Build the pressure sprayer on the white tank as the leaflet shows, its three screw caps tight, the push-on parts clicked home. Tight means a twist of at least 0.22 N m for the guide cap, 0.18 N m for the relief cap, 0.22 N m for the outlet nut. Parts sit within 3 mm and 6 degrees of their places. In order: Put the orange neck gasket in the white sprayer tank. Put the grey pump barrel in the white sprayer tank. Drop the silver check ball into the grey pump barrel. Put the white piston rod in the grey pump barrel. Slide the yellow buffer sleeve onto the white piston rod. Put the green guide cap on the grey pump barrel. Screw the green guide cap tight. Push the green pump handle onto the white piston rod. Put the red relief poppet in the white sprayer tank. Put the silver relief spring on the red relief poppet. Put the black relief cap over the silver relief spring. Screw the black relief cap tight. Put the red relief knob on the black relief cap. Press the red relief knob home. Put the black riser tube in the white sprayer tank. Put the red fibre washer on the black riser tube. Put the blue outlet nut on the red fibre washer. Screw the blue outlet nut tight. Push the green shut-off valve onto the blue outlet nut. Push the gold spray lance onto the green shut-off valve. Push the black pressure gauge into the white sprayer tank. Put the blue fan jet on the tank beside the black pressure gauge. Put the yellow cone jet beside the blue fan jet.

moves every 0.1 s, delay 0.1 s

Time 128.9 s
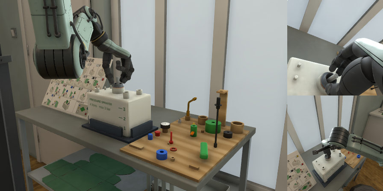C514 R471548501500600503588498548030t519532648i531580650m508581650r487550572e450516399

Rr500499506
R500498500r500499505
R500492500
R500486500
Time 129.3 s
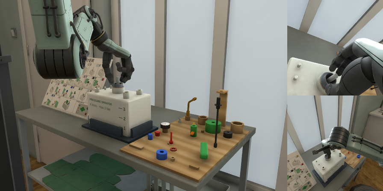C514 R471547501500600502588499548030t519531648i531580650m508581649r487549579e450516399

R500484500
R500486500
R500492500
hold
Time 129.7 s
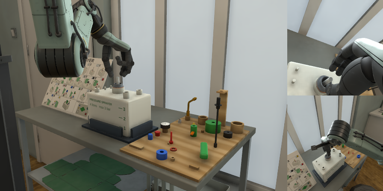C514 R471541501500600503588498548030t519531648i531580650m508581649r487549580e450515401

hold
R509500493500502500500t500499500i500501500m500501500
R519500485501504500500t500496500i500505500m500504500
R530500478502506500500t500492500i500508500m500508500
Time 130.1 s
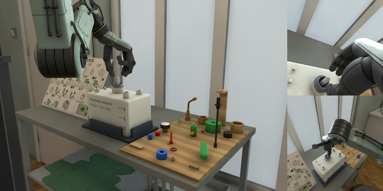C514 R474541499500600503589498546031t519531648i531581650m508581650r487549580e451516400

R540501472502509501500t500490500i500510500m500510500
R546503471502512501500t500489500i500511500m500511500
R548505474502514500500t500489500i500511500m500511500
R550507478503516500500t500491500i500508500m500508500
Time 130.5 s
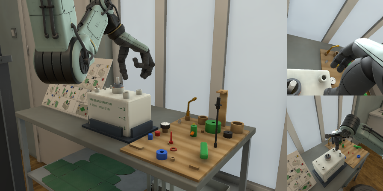C514 R492542487499600506595498532056t519519649i531594650m508594650r487549580e454517392

R552508481503518500500i500505500
R553511485503519500500
R553514489504520500500
R552520493503518499500
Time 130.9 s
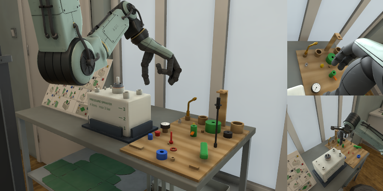C514 R515546480500599511600499505069t519512649i531600650m508600650r487549580e457518390

R550525496502515499500
R547529500502513499500
R545533503502510499500
R543536505502508499500
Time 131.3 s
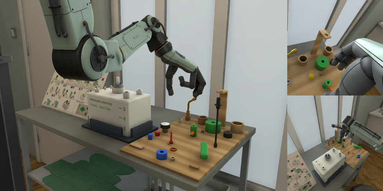C514 R539559479503599514598500482069t519512649i531600650m508600650r487549580e465515397

R540538506502506499500
R537537506502505499500
R534535506501504500500
R528528506501503500500
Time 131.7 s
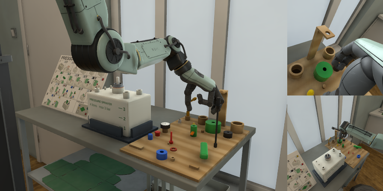C514 R554574481504599516597500475069t519512649i531600650m508600650r487549580e471513403

R521520504501503499500
R511511502
hold
hold
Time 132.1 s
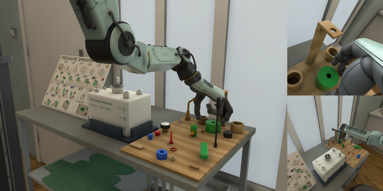C514 R562582482504599516596500472069t519512649i531600650m508600650r487549580e478509409

hold
R506503503
R512507505
R509511504
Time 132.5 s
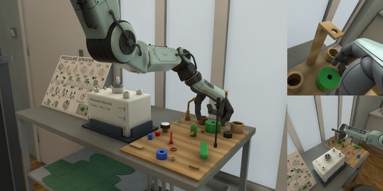C514 R563582483505598517596500472069t519512649i531600650m508600650r487549580e479508410

R503515501
R500513499
R499510499
R500505500
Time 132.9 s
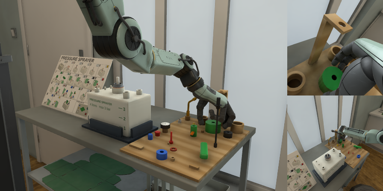C514 R565588483505599517596500472069t519512649i531600650m508600650r487549580e482506413

hold
hold
hold
Rt500504500i500499500m500498500
Rt500507500i500495500m500495500
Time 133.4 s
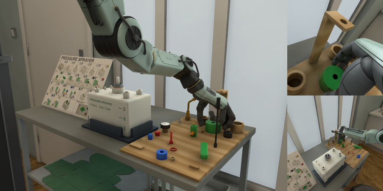C514 R565589484505598517596500472069t519512649i531600650m508600650r487549580e482506414

hold
Rt500505500i500495500m500495500
Rt500504500i500495500m500495500
Ri500495500m500495500
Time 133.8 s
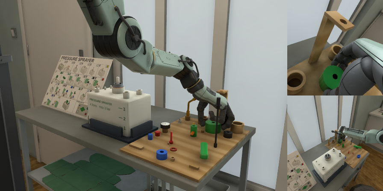C514 R565589484505598517596500472058t519518649i531595650m508595650r487549580e482506414

Rt500499500i500494500m500501500
Rt500502500i500498500m500499500
Rt501511499i499496499m500496499r500500498
Rt502519497i499494498m500492498r500500496
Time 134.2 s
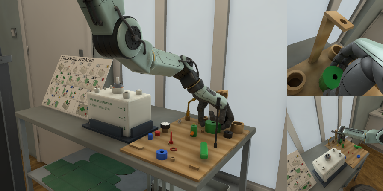C514 R565589483505598517596500472055t519518649i531591650m508593650r487549580e482506414

Rt502520497i499491499m500491498
Rt501520497i499489499m500490498r500500496
Rt501519497r500500497
Rr500500497
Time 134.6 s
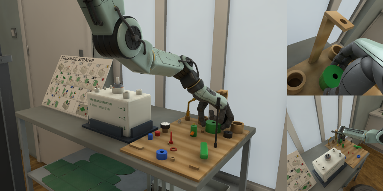C514 R565589483505598517596500472051t520521649i531591650m508592650r487549575e482506414

Ri499490498r500501497
R500498500
R499491500r500501497
R497482499
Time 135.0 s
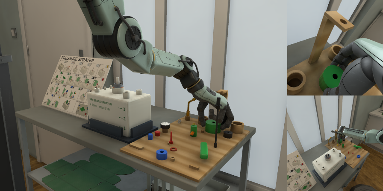C514 R565588484505599517596500472051t519521649i531591650m508591650r487550571e482506413

R492476496500498500500r500501497
R486473492500495500500
R482470490500494500500
R479467489500494500500r499501499
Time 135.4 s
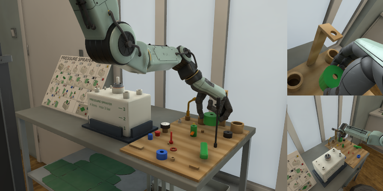C514 R561579482504598517597500475051t519521649i531591650m508591650r487551568e477510408

R477465489500493500500
R476462488500492500500
R474459487499492501500
R472457486499491501500
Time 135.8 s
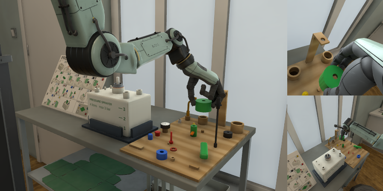C514 R550561476503598518599499487051t519521649i531591650m508591650r486552567e467516395

R471455486500490501500
R469455487500488501500
R466456489499485501500
R465462494499481501500
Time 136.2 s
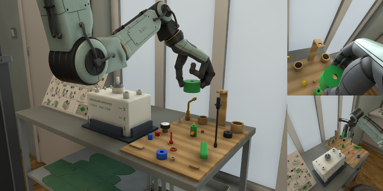C514 R539543471500598518600499500051t519521649i531590650m508591650r486552567e462517389

R465470501500477501500
R468480507500474501500
R471490511500473500500
R474496515500473500500
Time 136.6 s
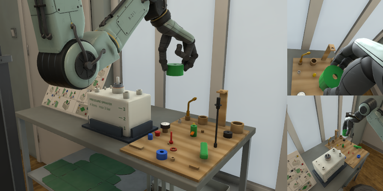C514 R523530471495598516594500533051t519521649i531590650m508591650r486552567e459518385

R476500516500472501500
R477500516500472501500
R476500516500473501500
R476500517500473501500
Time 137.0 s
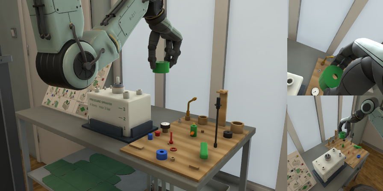C514 R512529477489599512573500569051t519521649i531590650m508591650r486552567e459518385

R476500517501473501500
R476500516501473501500
R476500516500473501500
R476500517500473501500
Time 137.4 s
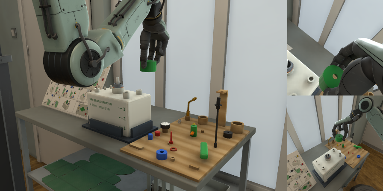C514 R499529484484599506535500594051t519521649i531590650m508591650r486552567e463517390

R475501517500473501500
R475500517500473500500
R476500517500474500500
R476500517500474501500
